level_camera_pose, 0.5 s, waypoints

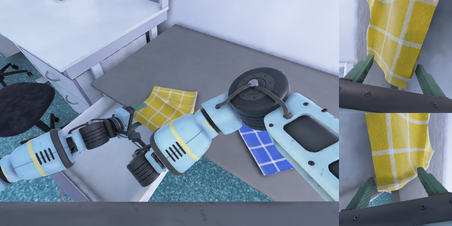R 8 519 267, 35 57 74, 24 -82 51, 85. L -120 518 359, 54 47 69, -29 88 -37, 85. Base. Head 0 54. Camera 1265, 0 81 58, 100 0 0
R502630317535557574524418551085 L470629340554547569471588463085 B500500500 E500500

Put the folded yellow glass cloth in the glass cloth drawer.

R502628317535557575524418551076 L470628340554548569470588462076
